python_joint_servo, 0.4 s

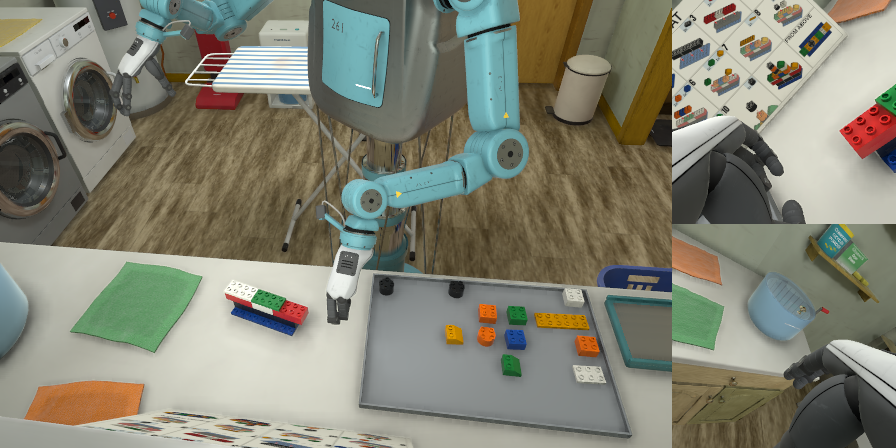R joints 30 45 -18 116 38 -89 30, 476 -308 282, 0 0 -100, 100 0 0, 96, tips 15 -12 123, 21 106 124, 4 106 125. L joints 11 28 -23 95 -1 -71 57, 462 315 62, 1 -1 -100, -87 -50 0, 17, tips 17 -24 106, 17 -70 108, 7 -44 74. Torso joints 509. Base. Camera 823 729 794, -48 -56 -68, -73 68 -5
right.servo_j([0.517, 0.788, -0.312, 2.021, 0.670, -1.551, 0.527])
right.gripper.move(0.096)
right.move_thumb(0.015, -0.012, 0.123)
right.move_index(0.021, 0.106, 0.124)
right.move_middle(0.004, 0.106, 0.125)
left.servo_j([0.190, 0.487, -0.399, 1.663, -0.016, -1.237, 1.000])
left.gripper.move(0.017)
left.move_thumb(0.017, -0.024, 0.106)
left.move_index(0.017, -0.070, 0.108)
left.move_middle(0.007, -0.044, 0.074)
torso.move(0.509)
base.move(0.000, 0.000, 0.000)

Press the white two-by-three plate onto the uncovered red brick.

right.servo_j([0.520, 0.787, -0.313, 2.021, 0.670, -1.554, 0.528])
left.servo_j([-0.018, 0.646, -0.238, 1.764, 0.054, -1.191, 1.086])
left.gripper.move(0.018)
left.move_index(0.017, -0.069, 0.107)
left.move_middle(0.007, -0.044, 0.073)
torso.move(0.508)
